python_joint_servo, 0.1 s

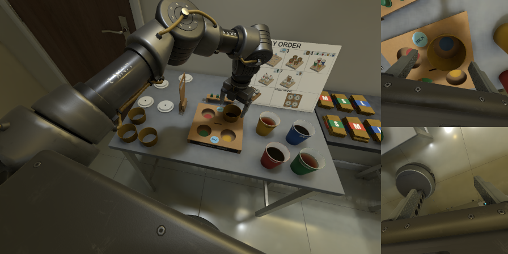R joints -1 131 -4 125 -60 30 132, 339 -507 1060, 0 0 -100, 0 -100 0, 110. L joints 102 -5 -120 57 -69 26 -48, 624 45 896, 0 1 -100, -38 -92 -1, 100. Torso joints 690. Base. Head 23 53. Camera 119 27 1378, 56 24 -80, 39 -92 0
right.servo_j([-0.023, 2.289, -0.074, 2.174, -1.041, 0.521, 2.299])
right.gripper.move(0.110)
left.servo_j([1.772, -0.095, -2.101, 0.999, -1.205, 0.455, -0.836])
left.gripper.move(0.100)
torso.move(0.690)
base.move(0.000, 0.000, 0.000)
head.move(0.399, 0.919)

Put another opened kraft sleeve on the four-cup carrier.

right.servo_j([-0.024, 2.291, -0.071, 2.175, -1.041, 0.522, 2.302])
left.servo_j([1.833, 0.054, -2.018, 1.255, -1.241, 0.378, -0.756])
